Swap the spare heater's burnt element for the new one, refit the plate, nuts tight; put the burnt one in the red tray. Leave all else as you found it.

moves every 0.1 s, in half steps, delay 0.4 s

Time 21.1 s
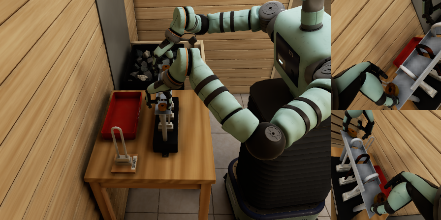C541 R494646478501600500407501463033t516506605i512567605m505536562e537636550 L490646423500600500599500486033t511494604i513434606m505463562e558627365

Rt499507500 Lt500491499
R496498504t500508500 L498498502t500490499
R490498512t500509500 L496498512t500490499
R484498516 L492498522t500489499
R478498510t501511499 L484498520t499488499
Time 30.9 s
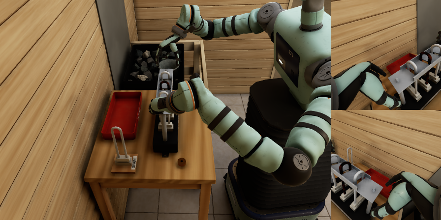C541 R498645485501588453400500498043t512501605i512577605m506536562e548650564 L494646417506588547599500487044t513499605i512423606m506464562e572637353

R502508476 L504508526
R502504488 L504504514
hold
hold
hold
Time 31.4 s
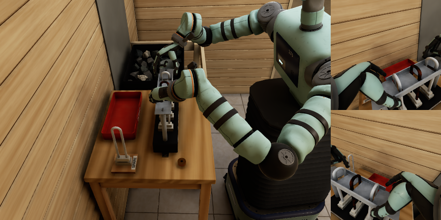C541 R496647471498585447400501505043t512501605i512577605m506536562e543651552 L494647431503585553600500494044t513499605i512423606m506464562e566638358

R502500500t500503499i500494500 L502500498t500496500i501502500
R502504500 L502504498
R504504500t500503500i500494500
Rt500505500i500494500 Lt500497500i500502500
Rt500505500i500494500 Lt500497500i500502500
R502496502i500499500 Lt500497500
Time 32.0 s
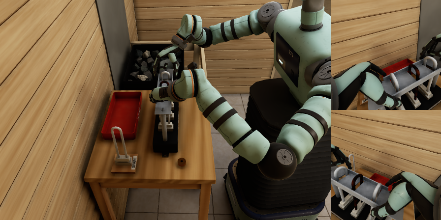C541 R496648470498585447400500505040t512503604i512575605m506536562e543652550 L494648432503585553600500494041t513498605i513424606m506464562e566639359

Ri501495500 Lt500497500i500502500
Rt501511500i502487499m500500498 Lt500497500i500502500
Rt501519499i502479497m500500497 Lt500502500i500502500
Rt501520498i502479497 Li500503500
Rt501522497i502478496m500500497
Rm500500497
Li500503500
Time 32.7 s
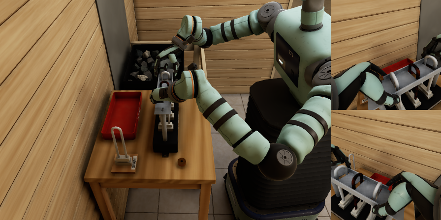C541 R497649470498585447400500505033t513507604i513569605m506536561e543653551 L494648432503585553600500494035t513493605i513428606m506464562e566640359

Rm500500497
Li500499500
Lt500492500i500505499m500500499
Rt502522497m500500498 Lt501484499i501514498m500500497
Lt501478498i502519497
Lm500500497
Rm500501499 Lt501478497i502521496m500500497
R502488500 L502488500
R502476500 L502476500m500500497
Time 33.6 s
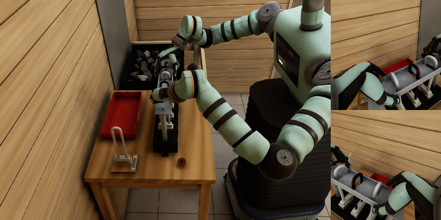C541 R497649470498585447400500505032t512508605i513568605m506537554e543653551 L494648432503585553600500494033t513493605i513432605m506463560e566640359

R504462500 L504462500
R504452502 L504452502
R504450502 L504450502m500500498
R506454502 L506454500
R516462500 L516462500
R530474499 L530474499m500499499
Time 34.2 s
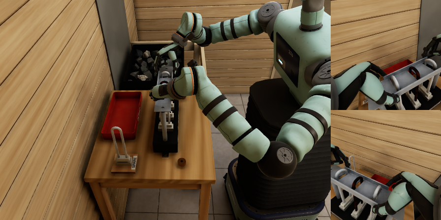C541 R497644470498585447400500505033t512508605i513568605m506538553e542650550 L494644432503585553600500494032t513492605i514432605m506463556e565637359

R552488497 L552488497
R570502497e504502512 L570502497
R576522497 L574524497
R570546497 L570546497e543532471
R552570497 L554570497e540550479
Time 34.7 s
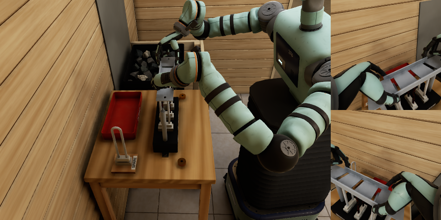C541 R500634470497585447400500505033t513508605i513568605m506538553e539641551 L498634432503585553600500494032t513492605i514432605m506463554e565630358

R538590499 L538590499
R528600500 L528602500
R522604500 L522604500
R520604500 L520604500
R518604500 L520604500
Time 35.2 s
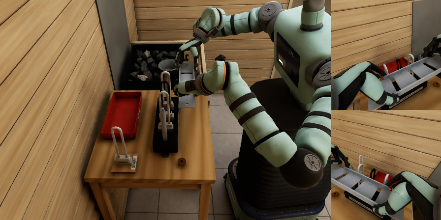C541 R517644469497585447400500506033t513508605i513568605m506538553e542647554 L515644431502585553600501495033t513492605i514432605m506462553e576636349

R516600500 L516600500
R512594500 L512594500e538564517
R508578502 L508578500
R506562502 L506560502
R504542502 L504542502
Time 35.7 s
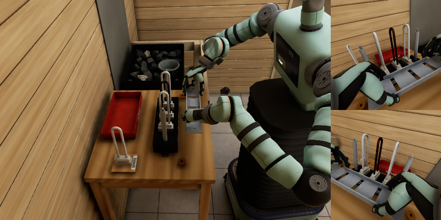C541 R523674469498585447400500505033t512508605i513568605m506538553e556668558 L521673430503585553600500494033t513492605i514431605m506462553e588653348

R502526500 L502528500
R502514500 L502514500
hold
hold
hold
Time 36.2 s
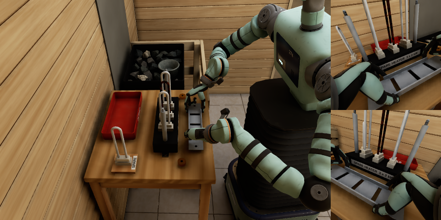C541 R525694469498585447400500505033t513508605i513568605m506538553e567677561 L522694430503585553600500494033t513492605i514432605m506462553e595665352

Lt502479497
hold
R500496500
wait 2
Rt502518498i501482497 Lt501483498i500517497
Rt501507500i500493500 L502494502t501493500i500507500
R500494502t500499500i500501500 Lt500501500i500499500
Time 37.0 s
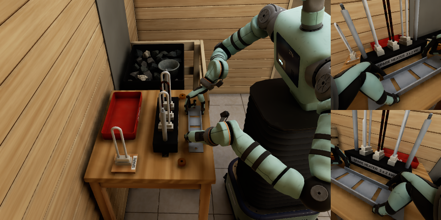C541 R525696469498585447400500505033t512508605i513568605m506538553e568678561 L522696430503585553600500494033t514492605i514432605m506462553e596666352

R500490502t500499500 L502490500t500501500i501499500
R502476500t500498500i500502500 L502472500t500502500i501498500
R502456498502498500500t500498500i500502500 L502452498498502502500t500502500
R500438494510492504500t500496500i500504500 L496430486488510508500t500503500i500496500
R496426488520486510500t500499500i500504500m500499504 L489416470476518516500t500502500m500501504
R496426480530480515500m500500505e431450461 L485414462468524521500i499497500m500501506
R496432476536476519500m500500505e427442455 L483418458464528523500m500501506
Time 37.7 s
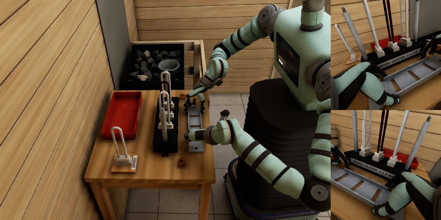C541 R524694469498585447400500505036t512505605i513570605m506538553e567677560 L522693430503585553600500494036t513494605i514429605m506462553e595665352

R494434476538474519500m500500505 L483422454462530525500m500500505
R494436478538472519500m500500504 L481422454460530527500t499500500m500500504
R496436478536472519500m500500504 L479424458460530525500
R498436478536474519500 L477426462462530525500
R496436478538474519500 L467432467462530525500
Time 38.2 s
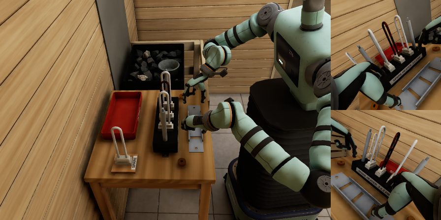C541 R523676465494594466401490489040t512503605i512575605m506537557e552666552 L519673421497595531596511475040t513497605i513425606m506464558e589647345

R498436476538474519500 L454438475460530525500
R498438478536474519500 L440446487462528527500
R496440480536474519500 L428452495462528527500
R492442478536474519500 L418460501460530525500
R486446478536474519500 L412468504462528525500
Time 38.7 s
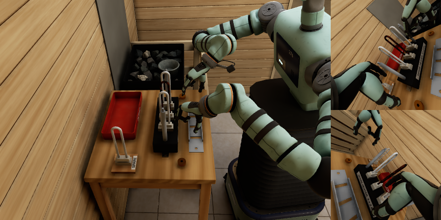C541 R521660459482598498410482459040t512504605i512575605m506537562e538648538 L511653408477597498580518443040t512497605i513425606m506464562e587632342

R474456476536474519500 L412486510470524523500
R460466473534474519500 L414504514476518520500
R450478475530476517500 L418518519480514514500
R446488479526480514500 L426524521486510510500
R454494483520484512500 L442522519490506508500
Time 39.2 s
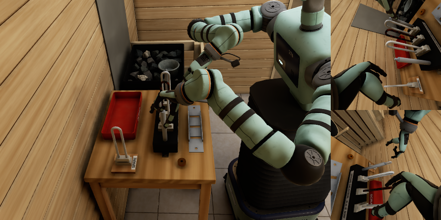C541 R518644454462589525427487433040t512504605i512575605m506537562e533630526 L489642405451583475557509419040t512497605i513425606m506464562e573630350

R468496487514488510500 L460516513494504508500
R486496496 L482506508
L498500504498500502500
hold
R502496502500500500500
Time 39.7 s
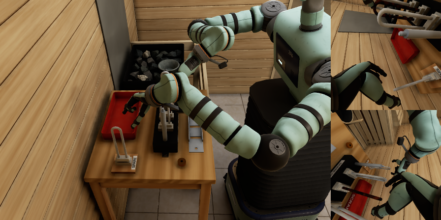C541 R504639447444574538443499418040t512504605i512575605m506537562e533628519 L467646409439572468546500411040t512497605i513425606m506464562e561634363

hold
hold
hold
hold
R504498504
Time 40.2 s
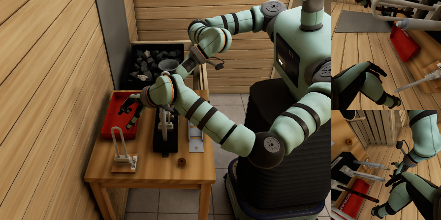C541 R501638446441571539445500416040t512504605i512575605m506537562e533628518 L464647410437571468545499411040t512497605i513425606m506464562e560635365

R506498506
hold
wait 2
R496502504t500504500i500496500 L496504498t500497500i499504500
R490510508 L488512494
R488514512i500496500 L484518494t500497500i500504500
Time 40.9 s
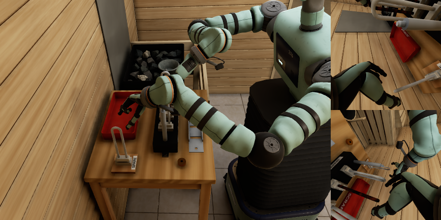C541 R502639447441571539445500416040t512504605i512575605m506537562e533628519 L464647410437571468545500411040t512497605i513425606m506464562e560635365

R488514514t500503500i500495500 L484518492t500497500i500504500
R488514514t500503500i500495500 L484516492t500497500i500504500
R490512512t500503500i500495500 L486516494t500497500i500504500
R492510508t500504500i500495500 L490512496t500497500i500505500
R494508506t500504500i500495500 L492508496t500497500i500505500
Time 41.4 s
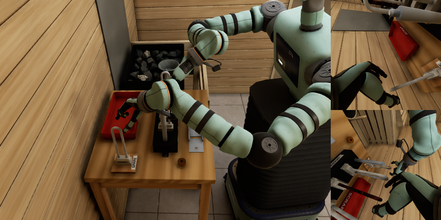C541 R499641448441571539445501416034t512507605i512571605m506537562e533629520 L461651408437571468545500411035t512494605i512429606m506464562e559636366

R496504506t500504500i500495500 L496504498t500496500i500505500
Rt500504500i500494500 L498502500t500496500i500506500
R502498504t500504500i500494500 Lt500496500i500506500
Rt500505500i500494500 Lt500495500i500506500
Rt500505500i500494500 Lt500495500i500506500
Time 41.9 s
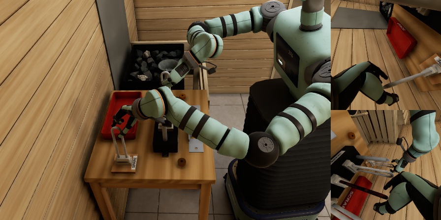C541 R496645450441571539445501416025t512512605i513563605m506537562e533632523 L457655406437571468545500411028t512490605i512436606m506464562e558638368

Rt500505500i500494500 Lt500495500i500506500
Rt500505500i500494500 Lt500495500i500506500
Rt500505500i501494500 Lt500495500i501507500
Rt500505500i501494500 Lt500494500i501507500
Rt500505500i501494500 Lt500494500i501507500
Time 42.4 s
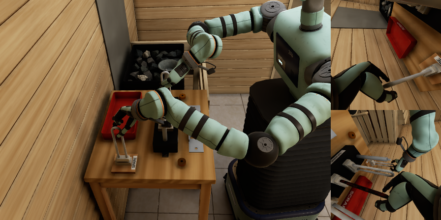C541 R496645450441571539445500416015t512518605i513554606m506537562e533632524 L457655406437571468545500411017t513483605i513445606m506464562e558638369

Rt500506500i501494500 Lt500494500i501507499
Rt500506500 Lt500494500
Rt500506500 Lt500494500
Rt500506500i500499500 Lt500494500i500501500
Rt500506499 Lt500497499i500502499
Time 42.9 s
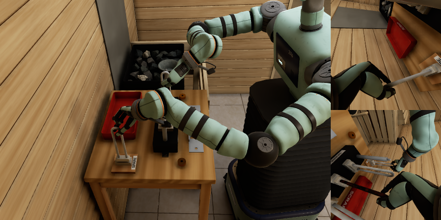C541 R496645450441571539445500416003t513525605i514546606m506537562e533632524 L457655406437571468545500411004t513476605i514454606m506464562e558638369

Rt501504498i501495498 Lt501493498i501507498m500500498
Rt501507497i502489496m500500498 Lt500493497i501507497m500500497
Rt501511495i502486494m500500497 Lt501493498
Rt501512496 Li501506498m500500497
Rm500500497 Lt501493498i501507498m500500497
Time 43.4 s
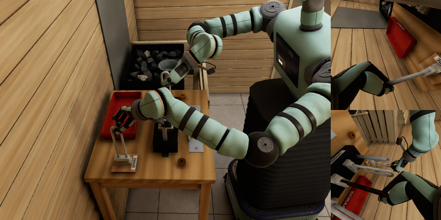C541 R496645450441571539445500416000t512532605i514543605m506537562e533632524 L457655406437571468545500411000t513469605i514459605m506464562e558638369

Lt501492497i501509497
Rm500500497 Lt501491497i502509496m500500497
R502494502 L504490502t501490497i502510496
R502490502m500500497 L504484502t502488496m500500497
R504486502 L502472502t502487496
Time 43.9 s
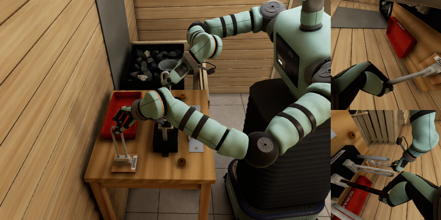C541 R496645450441571539445500416000t512532604i516539604m506537559e533632524 L457655406437571468545500411000t513468604i514460605m506464558e558638369

R504482502m500500498 L502462502t502486496i500509496m500499498
R504476502m500500498 L504452504t502487496
R504472502 L504448502t503486495i501511495
R502472502m500501498 L504448502
R502474502 L504452502t503485495i502511495
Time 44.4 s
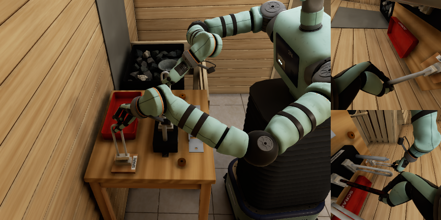C541 R496644450441571539445501416000t512532604i516539604m506537555e533632524 L457652406437571468545500411000t512468604i517461604m506463554e558637368

R504482502 L502462502
R504486502 L502472502
R502490502 L504484502t504485495
Lt504486495
hold
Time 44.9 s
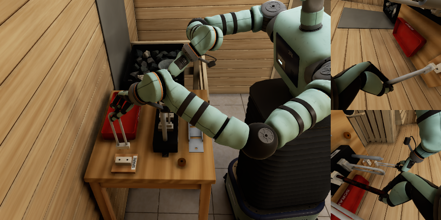C541 R496638450441571539445501416000t511532604i516539604m506538552e532628523 L457640406437571468545500411000t512468605i515461604m506463553e556631369

hold
R496496502
R488496504500498500500
R474494506498486494500
R460494507494472486500
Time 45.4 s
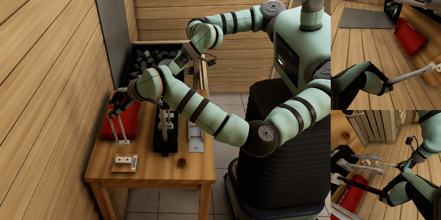C541 R496637450441571539445501416000t511532604i516539604m506538552e532627522 L457637406437571468545500411000t512467605i515460604m506463553e556629369

R444498511492460480500
R428502513492454478500 Lt504486495
R418510511492462482500
R414520508494472488500
R412528506496478492500
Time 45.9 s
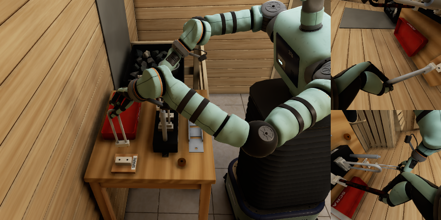C541 R488637450442576529458502409000t511532604i516539604m506538552e532628526 L457637406437571468545500411000t512467605i515460604m506463553e556629369

R414532504496482494500
R424536505496486494500
R436542505498488496500
R452554511498492498500
R468562519 Lt504485495
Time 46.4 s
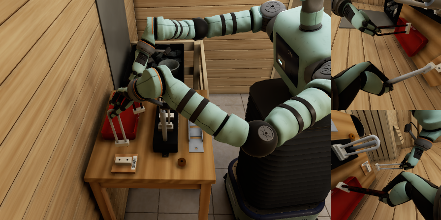C541 R464643452448585508487502401000t511532604i516539604m506538552e532629525 L457637406437571468545500411000t512467605i515460605m506463553e556629369

R485548548500500502500
R499532576
R506530592t503512496i501489495
R508538594i501490496
R508550586i501488495
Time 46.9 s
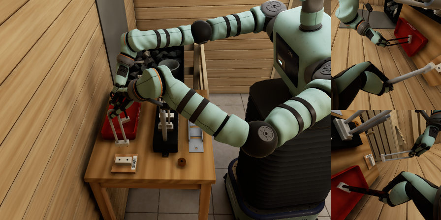C541 R449657455451587503495500400000t511532604i516539604m506538552e534625510 L457637406437571468545500411000t512467605i515460605m506463553e556629369

R509562574t503513496
R507574558 L502496500t505486495
R505578542i502489494
R506572522
R506562506m500500501 Lt504485494
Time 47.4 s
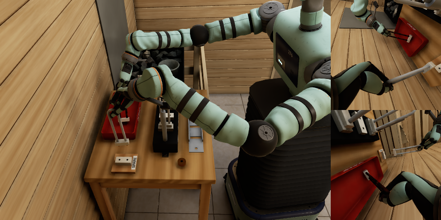C541 R449669479450587503494500400000t511532604i515538604m506538552e534639530 L457637406437571468545500411000t512467605i515460605m506463553e556629369

R506550498
R504536494
R504524494
R504516494i502488495
hold
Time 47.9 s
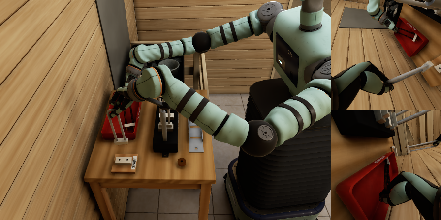C541 R449690486450587503494500400000t510533604i515538604m506538553e538650535 L457637406437571468545500411000t513467605i515460605m506463553e556629369

hold
hold
Rt503510497i501491496 L506496508
Rt501504499i500497499 L510494516
R504496502t500499500i500501500 L518494526
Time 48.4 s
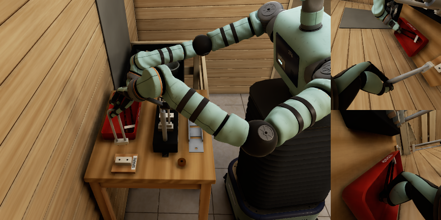C541 R449695484450587503494500400000t510533604i515538604m506538553e539652532 L457637406437571468545500411000t513467605i515460605m506463553e556629369

Rt500499500i499502501 L523492536
R504494502t500499500 L529492549
R506490502t500499499i499503501 L533490561i501512495
R508472502t501496499i499508501m500500501 L537490569
R512450502t502491499i498518500m500499504 L541490573
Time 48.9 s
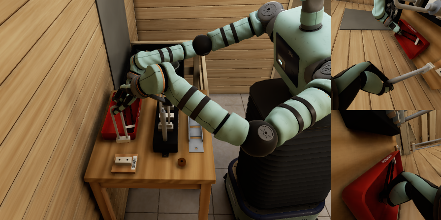C541 R449695484450587503494500400000t509530605i515538604m506538553e539652531 L459637410437571468545500411000t513467605i515460605m506463553e555629369

R524430508t503486500i498526498m500500505 L543492575i500513494
R542418521t502483500i498527496m500500505 L543494573t505486495
R565422541t501486500i499516499e518498588 L541496571
R587434558t501493500i500506501m500499504 L539498567i501512495
R599440564t500499500i500499502 L541502561t505485494i502511495
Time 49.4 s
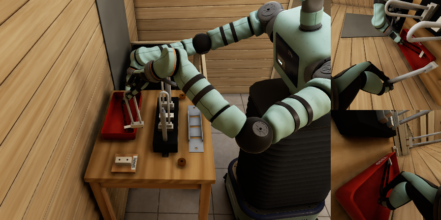C541 R451688485450587503494500400006t511524604i514549606m506538555e539651534 L468636428437570468545500411000t513466604i517460605m506463553e554629372

R601444560 L545504551
R609454544500498504500t500501500 L547504539t504484494e496514516
R620466522502500510500 L548506527i502510496
R628482498502500514500 L546508515
R628496476500498518500e551520541 L542508505
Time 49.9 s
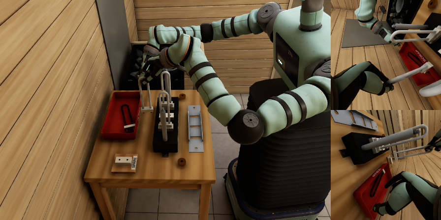C541 R471670498449586503494500400030t512510604i513568605m506537561e546651560 L479636446437570468545499411000t514468605i515460604m506463553e550629379

R619506456502498520500e534536513 L536506501
R603508440502500520500e512546482 L528506498
R566508415500500520500e483554444 L518502496
R528510396500498518500e460558411 L512500496
R508512388502498516500e456554393
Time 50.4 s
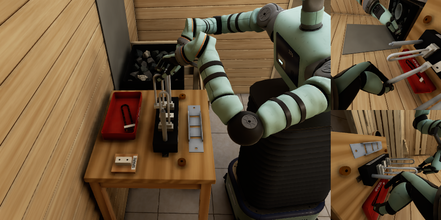C541 R504665499438578504494500400029t512511604i512567605m506537562e562651580 L491639451437570468545500411000t513468605i515460604m506463553e550631380

R502510388502500516500
R500510390500500516500
R494512396500498516500
R477514420500498512500
R461516445500500508500
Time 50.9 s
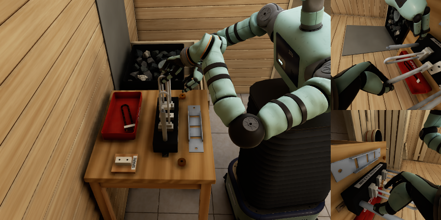C541 R515668474425566505494501400029t512511604i512567605m506537562e557666563 L494640451437571468545499411000t513467605i515460604m506463553e551632379

R450518471
R448516489
R458512497
R472506500
R486502502
